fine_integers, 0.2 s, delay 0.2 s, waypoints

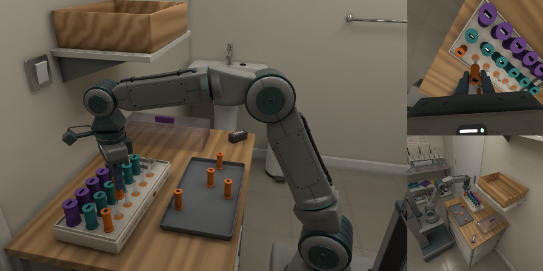R 578 12 978, -1 0 -100, 65 -76 0, 24. Base. Camera 234 599 1450, 18 -87 -46, -98 -21 1
57839,1234,97776,-29422,-10948,125,2376,0,0,0

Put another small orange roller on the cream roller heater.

58533,1644,97166,-29865,-9653,-12,1791,-2,-2,0
